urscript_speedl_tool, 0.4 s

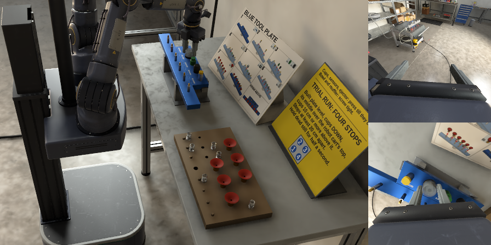R 77 1005 1594, 0 100 0, 76 0 -65, 37. L -633 805 1795, -75 41 -52, -57 0 82, 110. Base. Camera 1102, 4 66 75, 100 -6 0

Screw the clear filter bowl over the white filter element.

speedl(in_tool([0.000, -0.001, 0.000, 0.00, 0.00, 0.00]), a=5) # right
rq_move(145) # right
speedl(in_tool([0.000, 0.000, 0.000, 0.00, 0.00, 0.00]), a=5) # left
rq_move(0) # left
set_base([0.000, 0.000, 0.000])
